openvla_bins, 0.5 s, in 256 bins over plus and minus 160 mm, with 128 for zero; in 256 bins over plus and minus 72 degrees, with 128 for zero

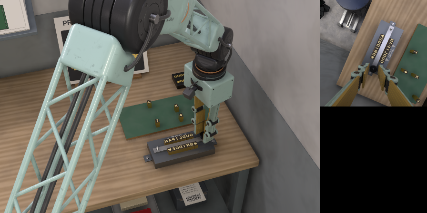R 132 74 1365, 1 71 70, -55 -58 60, 32. Base. Camera 1077, -1 -71 -70

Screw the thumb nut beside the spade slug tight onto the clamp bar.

128 128 128 127 114 114 0 128 128 128
